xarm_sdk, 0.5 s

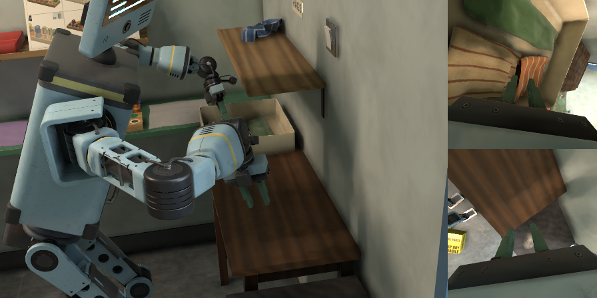R 451 -272 171, 27 -1 -96, 91 -33 26, 33. L 462 474 80, 22 -56 -80, 5 -81 58, 22. Base. Camera 252 -1578 994, 8 89 -45, 99 -13 -8
right.set_servo_cartesian([450.8, -271.6, 171.2, 164.9, -4.8, 71.5])
right.set_gripper_position(255)
left.set_servo_cartesian([461.8, 474.4, 79.7, 143.9, -8.6, 9.8])
left.set_gripper_position(171)
base.move(0.0, 0.0, 0.0)

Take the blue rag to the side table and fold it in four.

right.set_servo_cartesian([450.5, -271.8, 171.4, 164.9, -4.9, 71.5])
left.set_servo_cartesian([446.9, 463.7, 134.4, 147.0, -9.2, 9.3])
left.set_gripper_position(201)
base.move(0.0, -0.1, 0.0)
